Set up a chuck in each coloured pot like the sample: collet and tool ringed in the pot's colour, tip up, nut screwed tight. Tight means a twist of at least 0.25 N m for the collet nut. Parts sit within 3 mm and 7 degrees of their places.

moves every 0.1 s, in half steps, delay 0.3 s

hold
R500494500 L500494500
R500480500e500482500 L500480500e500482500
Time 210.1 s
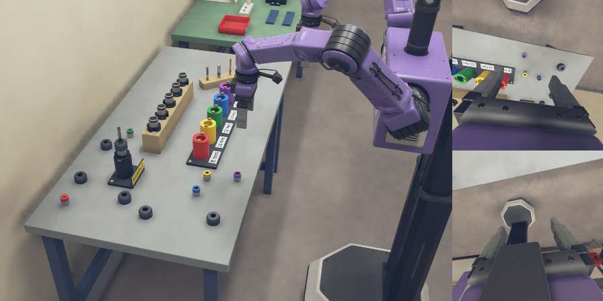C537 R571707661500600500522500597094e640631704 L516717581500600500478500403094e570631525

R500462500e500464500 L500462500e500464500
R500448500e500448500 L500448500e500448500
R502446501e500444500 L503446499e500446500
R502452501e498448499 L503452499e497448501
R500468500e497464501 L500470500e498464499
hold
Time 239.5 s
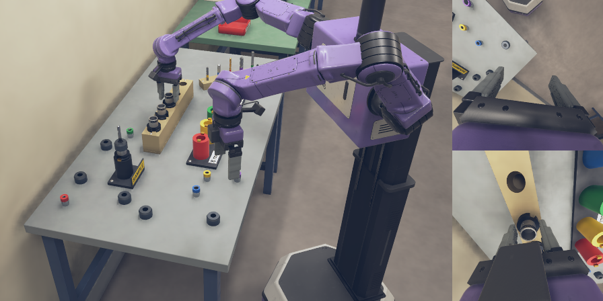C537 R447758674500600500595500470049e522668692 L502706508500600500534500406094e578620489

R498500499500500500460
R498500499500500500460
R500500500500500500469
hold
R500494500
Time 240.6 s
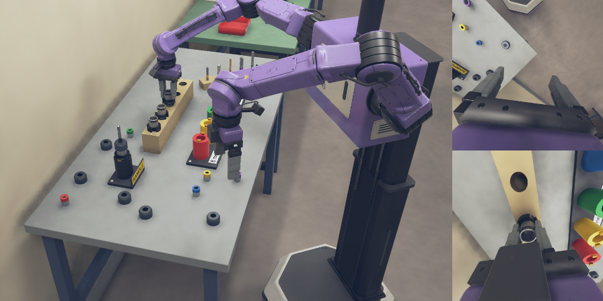C537 R447753674500600500597500475032e523667693 L502706508500600500534500406094e578620489

R601448477500460500500
R620466472500458500500
R629480469501458498500
R631488467501458498500e596574540
R630496467501458498500
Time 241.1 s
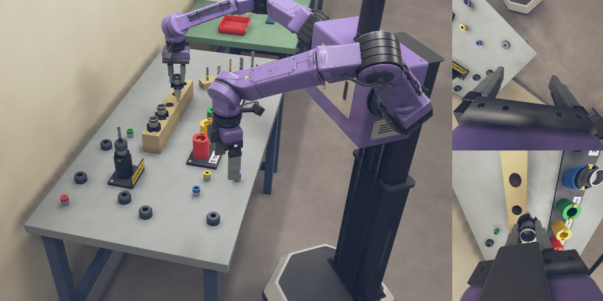C537 R458736671499600500600501501032e534667702 L502706508500600500534500406094e578620489

R622506471501460498500
R595522477498468499500
R563540486498478499500
R531558493
R511568497501494498500
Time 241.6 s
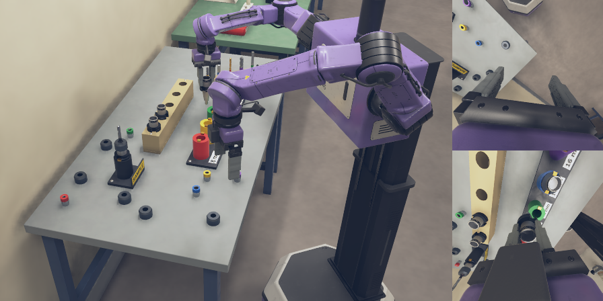C537 R485735665499600501595500531032e554683710 L502706508500600500534500406094e578620489

R503568497
R501558498
R503538499
hold
hold
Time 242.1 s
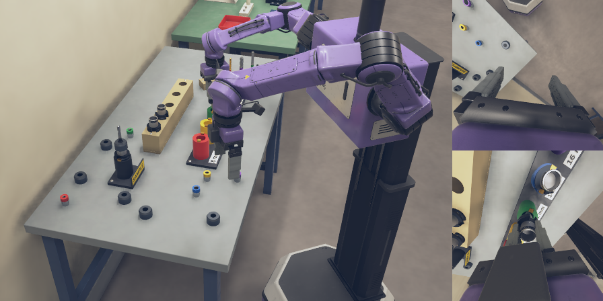C537 R491749663500600500593500538032e560687711 L502706508500600500534500406094e578620489

hold
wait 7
R501498498
R499500497
R499506497
R498508499
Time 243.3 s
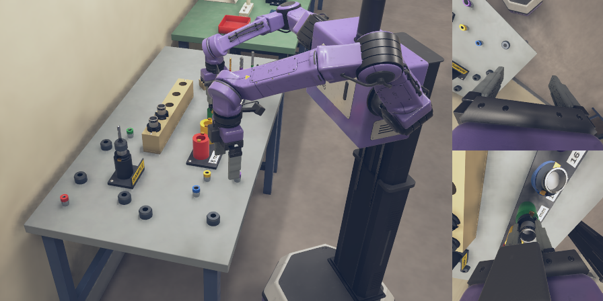C537 R491752663500600500592500538032e560687710 L502706508500600500534500406094e578620489

R500514500
R502518501
R503514499
hold
hold
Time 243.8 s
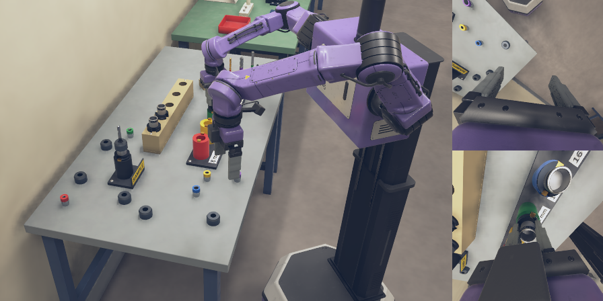C537 R490755663500600500592500538032e559686710 L502706508500600500534500406094e578620489

hold
hold
R503502499500500500516
hold
hold
R500500500
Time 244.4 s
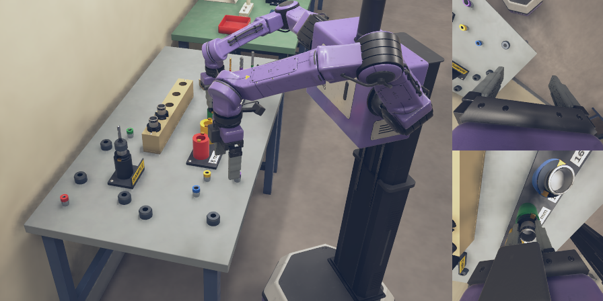C537 R491756663500600500593500538032e558686710 L502706508500600500534500406094e578620489

hold
hold
R500494500
R500470500e509512499
R494440498500496500500e506506500
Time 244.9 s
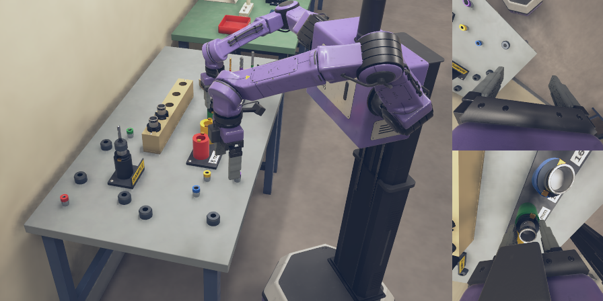C537 R491757663500600500593500538048e558686710 L502706508500600500534500406094e578620489

R464422493500476500500
R431424485500450500503
R394444478500420500500
R374464474500402500505
R366482473500392500500
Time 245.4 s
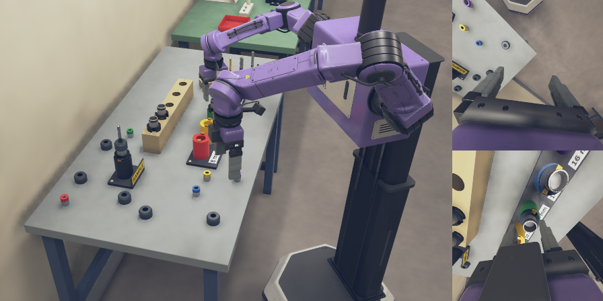C537 R488747663500600500590500544049e559687710 L503705508500600500534500406094e578620489

R365492475500388500500
R365504475499390502500e383430412
R370514475499396502500e395464407
R390524477499418502500
R418528481499442502500
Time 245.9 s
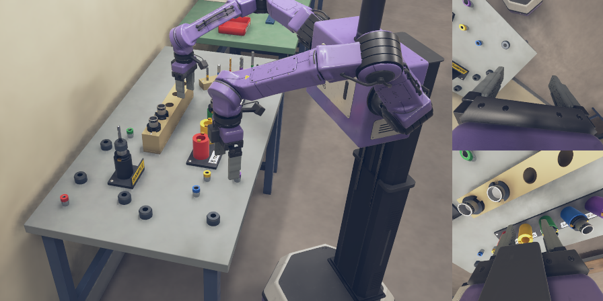C537 R462741658501600500537499593056e533667701 L502706508500600500534500406094e578620489

R455522490499468502500
R480512496
hold
hold
hold
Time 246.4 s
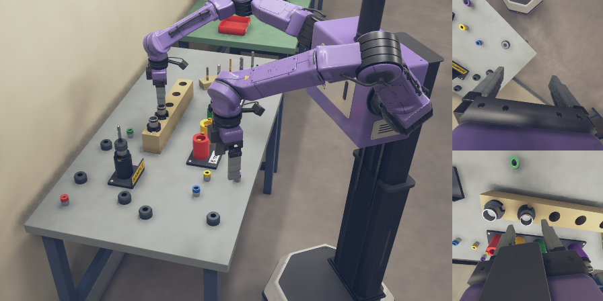C537 R442745653501600500488500599056e516662684 L502706508500600500534500406094e578620489

hold
hold
hold
R499528497500500500497
R497556495500500500493
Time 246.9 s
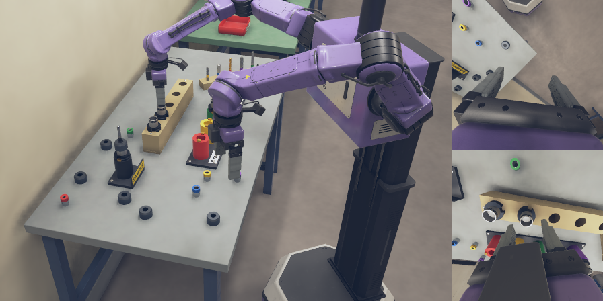C537 R442745653500600500488500599056e515663684 L502706508500600500534500406094e578620489

R497572495
R496564499
R498540499499500502500
R500522500499500502460
R503506499499500502460
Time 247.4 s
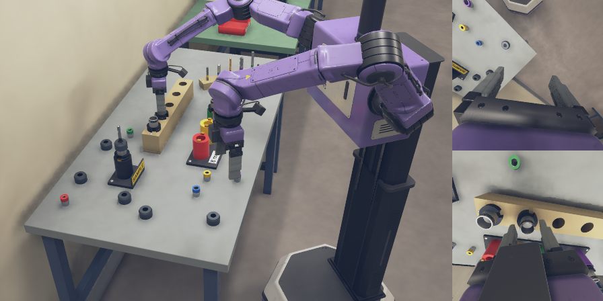C537 R442754653500600500488500599049e513665682 L502706508500600500534500406094e578620489

R502504501500500500490
R502504501500500500490
R502504501500500500490
hold
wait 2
R502498501500502500500
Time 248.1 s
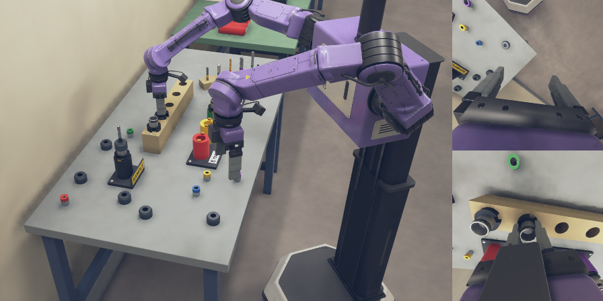C537 R442758653500600500488500599032e512666680 L502706508500600500534500406094e578620489

R502474501500514500500
R502442501500528500500e512478514
R500406500500546500500e517468518
R507390498500556500500
R535396490500566500500
R567418479500570500500
R601444470498576499500
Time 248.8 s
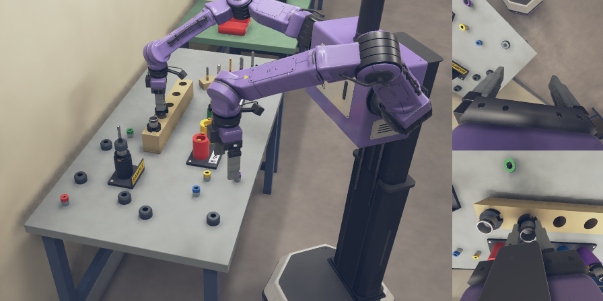C537 R442751653500600500501500600032e514664682 L502706508500600500534500406094e578620489

R622464464498578499500e571502570
R633478462498582499500e569524567
R636486460498584499500
R631496461498582499500
R621506462498576499500
